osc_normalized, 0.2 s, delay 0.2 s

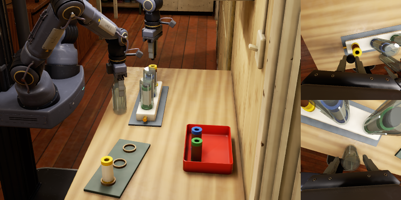R 365 -49 104, 0 0 -100, 40 -92 0, 74. L 477 153 182, 0 0 -100, -27 -96 0, 26. Base. Camera 700 -1549 839, -12 88 -46, 99 13 -1

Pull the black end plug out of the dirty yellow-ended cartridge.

[0.031, 0.055, 0.128, 0.012, -0.030, -0.021, -0.35, -0.029, 0.292, 0.045, 0.000, 0.000, 0.000, 1.00, 0.000, 0.000, 0.000]
